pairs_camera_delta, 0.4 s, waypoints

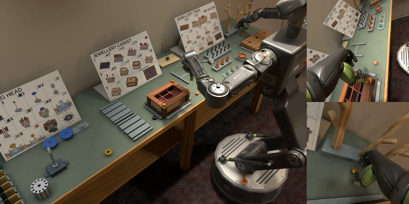R 698 -563 2246, -6 74 67, -39 -64 66, 17, tips 17 24 107, 17 70 108, 6 43 74, -10 40 66, -22 39 60. L 219 -143 1604, 2 74 67, -16 66 -73, 16, tips 17 -25 107, 18 -69 107, 6 -43 74, -10 -41 66, -21 -39 60. Base. Camera 1125, -1 -75 -67

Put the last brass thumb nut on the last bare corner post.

R: position x=-2 y=+1 z=-1 rotation rx=-1.1 ry=+14.7 rz=+20.6 grip=+1 thumb thumb_x=+0 thumb_y=+0 thumb_z=+0 index index_x=+0 index_y=+0 index_z=+0 middle middle_x=-1 middle_y=+0 middle_z=+0 ring ring_x=+0 ring_y=+0 ring_z=+0 little little_x=+0 little_y=+0 little_z=-1 | L: position x=+0 y=+0 z=+0 grip=+1 thumb thumb_x=+1 thumb_y=+1 thumb_z=+0 index index_x=+0 index_y=+0 index_z=+0 middle middle_x=+0 middle_y=+0 middle_z=+0 ring ring_x=+0 ring_y=+0 ring_z=+0 little little_x=+0 little_y=+0 little_z=+0 | base forward=+0 left=+0 turn_left=+0.0
